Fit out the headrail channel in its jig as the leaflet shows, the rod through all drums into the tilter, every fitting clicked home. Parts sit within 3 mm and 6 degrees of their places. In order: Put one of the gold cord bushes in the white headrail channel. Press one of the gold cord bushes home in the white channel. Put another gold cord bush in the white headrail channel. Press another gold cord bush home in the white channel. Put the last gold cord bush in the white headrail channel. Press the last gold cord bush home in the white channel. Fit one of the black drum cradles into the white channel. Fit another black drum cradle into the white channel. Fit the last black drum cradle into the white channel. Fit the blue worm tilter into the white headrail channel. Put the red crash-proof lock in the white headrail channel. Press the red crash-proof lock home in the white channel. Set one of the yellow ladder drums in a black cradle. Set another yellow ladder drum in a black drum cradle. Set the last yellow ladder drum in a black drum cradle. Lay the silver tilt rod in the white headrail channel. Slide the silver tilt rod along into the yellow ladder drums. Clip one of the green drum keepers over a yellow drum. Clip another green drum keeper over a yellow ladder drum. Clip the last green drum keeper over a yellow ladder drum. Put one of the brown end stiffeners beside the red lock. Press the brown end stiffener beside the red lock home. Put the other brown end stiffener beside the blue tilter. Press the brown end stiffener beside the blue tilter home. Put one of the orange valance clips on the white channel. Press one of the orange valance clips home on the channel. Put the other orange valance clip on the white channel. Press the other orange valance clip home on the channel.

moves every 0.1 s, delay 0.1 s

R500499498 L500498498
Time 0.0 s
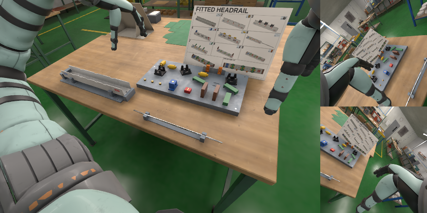C546 R536534288500600500571500570080t513490603i518589604m503590605e577488223 L474540352500600500429500430081t513510603i518411604m503410605e401541321 E546541

hold
L503500498500501500500
L507503498500502500500
L512506498499503500500e504500504
L516508497498505501500e508501508
L520511497498506501500e508500508
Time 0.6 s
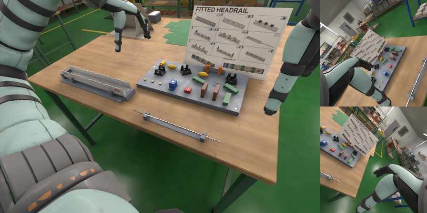C546 R536534288500600500571500570080t513490603i518589604m503590605e577488223 L479543352499600498426498433081t513510603i518411604m503410605e404541323 E546541

L523513497499507500500e510498508
L525515495499508500500e511499509
L526517494499508501500e511498509
L527518494499508501500e512496509
L526520494499508501500e511495508
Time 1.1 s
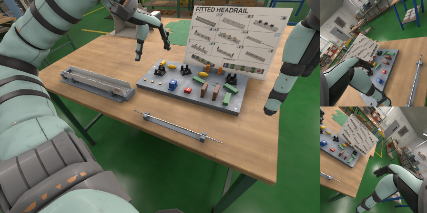C546 R536534288500600500571500570080t513490603i518589604m503590605e577488223 L492552350496600496417494444081t513510603i518411604m503410605e410538328 E546541

L524520495500509501500e511493507
L522521495500508500500e510494506
L519521496500507500500e509493505
L516521497501507500500e508493504
L512520498501506500500e506492502
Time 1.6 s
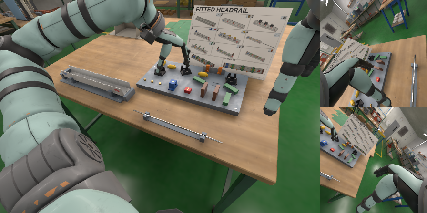C546 R536534288500600500571500570080t513490603i518589604m503590605e577488223 L504565348493600496410492457081t513510603i518411604m503410605e415533331 E546541

L509519500501505499500e504491500
L506518501502504499500e502491499
L502517502502503499500e500489497
L499515502501503498500e498491496
L497513502501502498500e497495496
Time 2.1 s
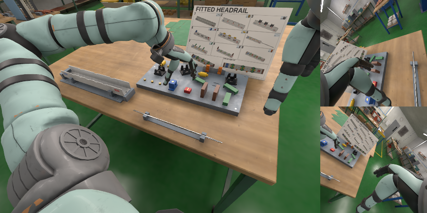C546 R536534288500600500571500570080t513490603i518589604m503590605e577488223 L507576350493600499407493464081t513510603i518411604m503410605e416528329 E546541

L496512502501501498500e497496496
L496511502500501497500
L495509501
L495507500500501498500
L497505500
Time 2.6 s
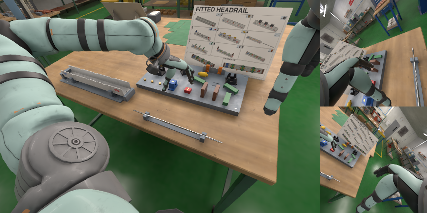C546 R536534288500600500571500570080t513490603i518589604m503590605e577488223 L505583351498600499406497467081t513510603i518411604m503410605e413526327 E546541

L498503499501500498500
L498502499
hold
hold
hold
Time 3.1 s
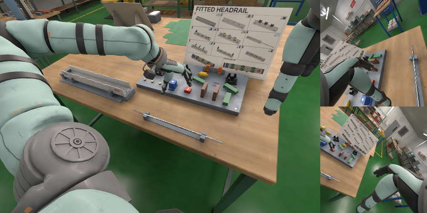C546 R536534288500600500571500570080t513490603i518589604m503590605e577488223 L504585352500600500406500467081t513510603i518411604m503410605e413525326 E546541

hold
L500498498
L500497497
hold
L500497498
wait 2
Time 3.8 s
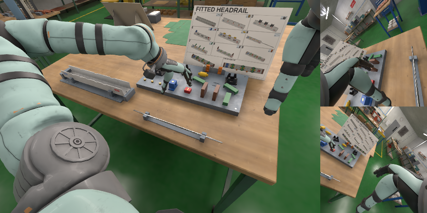C546 R536534288500600500571500570080t513490603i518589604m504590605e577488223 L504584351500600500406500467081t513510603i518411604m503410605e413525326 E546541

hold
hold
Ri501500500m501500500
Ri502500500
Rm502500500
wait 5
B501505503
B502512509
B504520515
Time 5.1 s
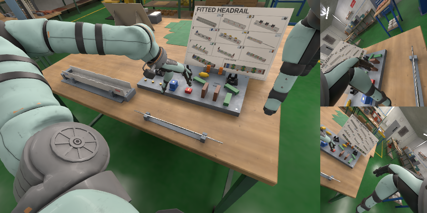C546 R536534288500600500571500570080t513490603i520589604m506590605e576488225 L504584352500600501406500467081t513510603i518411604m503410605e412525327 E546541

B505528520
B506536526
B507542531
B508548535
R498498499 B509554539
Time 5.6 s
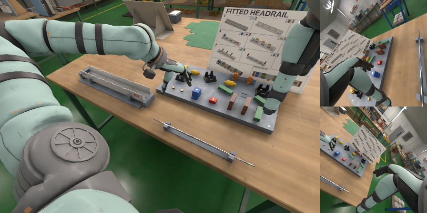C546 R536534288500600500571500570080t513490603i520589604m506590605e576488224 L504584352500600500406500467081t513510603i518411604m503410605e412525326 E546541

B509558542
B510562545
B510565547
B510567549
B510568549
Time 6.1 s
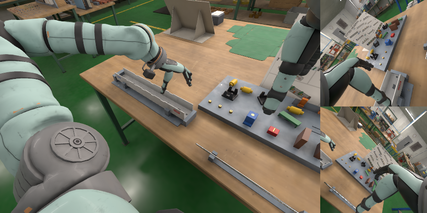C546 R535534288500600500571500570080t513490603i520589604m506590605e576488223 L504584351500600500406500467081t513510603i518411604m503410605e412525325 E546541

B510568549
B510567549
B510564547
B510561544
B509558542
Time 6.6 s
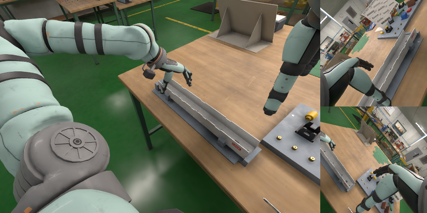C546 R536534288500600500571500570080t513490603i520589604m506590605e577488222 L504584351500600500406500467081t513510603i518411604m503410605e413525325 E546541

B508553539
B508547534
B507541530
B506534525
B505527519
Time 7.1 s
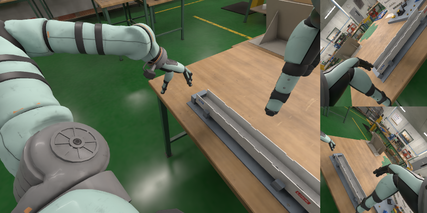C546 R536534287500600499571500570080t513490603i520589604m506590605e579488219 L504584351500600500406500467081t513510603i518411604m503410605e415525324 E546541

B503519514
B502511508
hold
hold
hold
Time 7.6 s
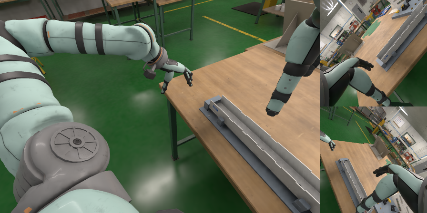C546 R536534288500600500571500570080t513490603i520589604m506590605e578488222 L505584351500600500406500467081t513510603i518411604m503410605e413525326 E546541

hold
hold
hold
hold
hold
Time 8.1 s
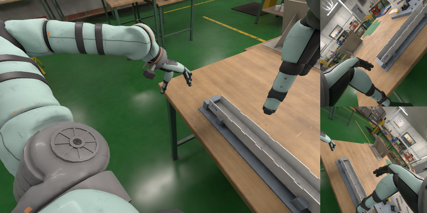C546 R536534288500600500571500570080t513490603i520589604m506590605e577488223 L504584351500600500406500467081t513510603i518411604m503410605e413525326 E546541

hold
R500499498
R499500498500501503500
R499502497499502507500e505503499
R499504496498503511500
